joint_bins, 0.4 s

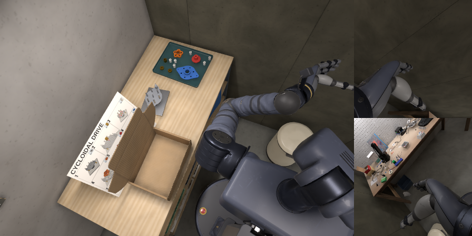R joints -19 131 22 143 82 -95 -126, 381 -395 396, 76 -40 -52, -63 -64 -43, 96, tips 15 -12 123, 21 106 124, 4 106 125, -13 107 122, -28 104 102. L joints 46 12 -35 140 8 -96 133, 482 7 503, 54 -84 -5, -81 -53 26, 96, tips 15 12 123, 21 -106 124, 4 -106 125, -13 -107 122, -28 -104 102. Torso joints 797. Base. Camera -125 147 1198, 27 30 -91, 55 -83 -11

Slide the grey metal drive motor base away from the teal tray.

137 124 126 136 130 124 131 255 128 128 128 128 128 128 128 128 128 128 128 128 128 128 128 130 126 127 136 126 120 129 255 128 128 128 128 128 128 128 128 128 128 128 128 128 128 128 128 201 128 128
